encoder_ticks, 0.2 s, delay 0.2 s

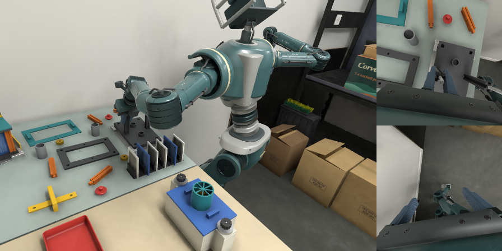R joints 88 143 -68 137 -73 103 -104, 101 -469 216, 0 0 -100, -98 -18 0, 110. L joints 93 108 -107 140 -110 57 -160, 319 361 91, 42 -12 -90, -27 -96 0, 18. Torso joints 380. Base. Camera -402 967 613, 49 -72 -49, -79 -60 11
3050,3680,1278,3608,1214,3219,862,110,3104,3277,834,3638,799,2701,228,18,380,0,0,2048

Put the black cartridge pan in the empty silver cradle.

3050,3681,1280,3608,1215,3220,862,110,3110,3265,868,3636,842,2754,226,0,380,0,0,2048
